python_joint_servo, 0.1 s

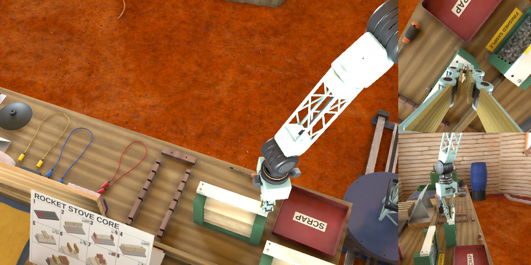R joints -45 49 102 0 28 -163, 587 554 261, 0 0 -100, -47 88 0, 6. Torso joints 334. Base. Camera 539 1312 1822, 20 -51 -84, -93 -36 0
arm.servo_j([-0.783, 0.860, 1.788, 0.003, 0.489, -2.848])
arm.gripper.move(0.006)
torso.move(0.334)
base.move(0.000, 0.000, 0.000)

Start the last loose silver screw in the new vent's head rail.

arm.servo_j([-0.783, 0.862, 1.791, -0.002, 0.489, -2.844])
arm.gripper.move(0.000)
